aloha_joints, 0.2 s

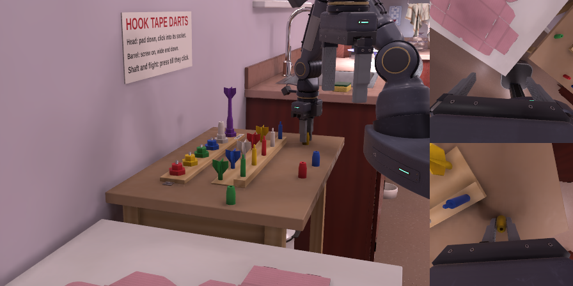R joints 37 24 -27 124 2 17 -9, 211 -466 863, 0 0 -100, -80 -60 0, 21. L joints -14 12 -13 93 -18 76 5, 431 270 1139, 0 0 -100, 0 -100 0, 110. Torso joints 571. Camera 781 1034 1266, -17 -95 -26, -98 18 0
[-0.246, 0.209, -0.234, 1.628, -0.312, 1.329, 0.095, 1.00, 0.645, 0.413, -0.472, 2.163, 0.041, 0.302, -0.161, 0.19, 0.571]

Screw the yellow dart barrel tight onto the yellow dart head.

[-0.246, 0.208, -0.234, 1.628, -0.311, 1.329, 0.094, 1.00, 0.650, 0.389, -0.462, 2.168, 0.007, 0.313, -0.209, 0.00, 0.571]
